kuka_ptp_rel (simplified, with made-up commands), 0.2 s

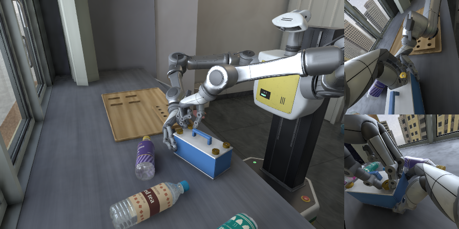R joints 80 49 -92 102 25 -11 132, 673 61 40, -17 80 -57, 98 20 0, 86, tips 10 1 134, 26 107 136, 8 99 136, -11 46 60. L joints 110 57 -101 110 103 -35 13, 646 59 108, 1 1 -100, -51 86 1, 16, tips 16 -35 134, 26 -66 135, 7 -67 135, -11 -47 60. Torso joints 482. Base. Camera 1076 702 521, -43 -79 -43, -88 48 0

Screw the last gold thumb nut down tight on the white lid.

R: PTP_REL {A1 0.01, A2 0.05, A3 0.02, A4 0.06, A5 -0.01, A6 -0.01, A7 0.01}
R: GRIP(71.0)
L: PTP_REL {A1 -9.46, A2 -2.42, A3 15.01, A4 -9.78, A5 14.47, A6 -14.57, A7 -31.79}
L: GRIP(0.9)
